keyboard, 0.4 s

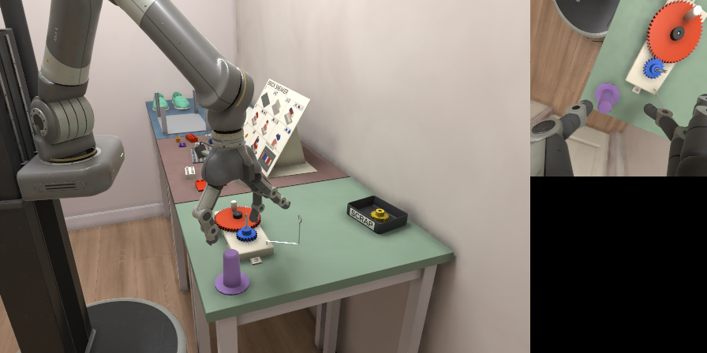R -65 408 681, 2 100 2, 73 -3 68, 87, tips 0 -56 176, 30 125 157, 0 54 178, -30 121 160. Base. Camera 535, 0 41 91, 100 0 0

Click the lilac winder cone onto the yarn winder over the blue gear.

> a7 f14 s31 k1 q1 j1 ring 0 1 -1
